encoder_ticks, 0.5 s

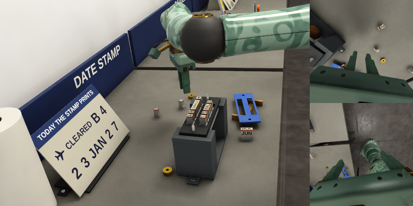R joints 141 39 -105 104 -94 120 -115, 388 -181 363, 0 -1 -100, -71 -71 1, 110. L joints 101 66 -101 98 124 -103 133, 457 391 115, -1 0 -100, 94 -35 -1, 26. Torso joints 397. Base. Camera -256 892 535, 78 -42 -47, -54 -83 -14
3648,2497,851,3228,979,3417,745,110,3198,2802,897,3165,3462,879,3564,26,397,0,0,2048

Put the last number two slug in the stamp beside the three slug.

3650,2497,851,3228,980,3419,745,110,3163,2647,822,2976,3429,1015,3950,26,397,0,0,2048
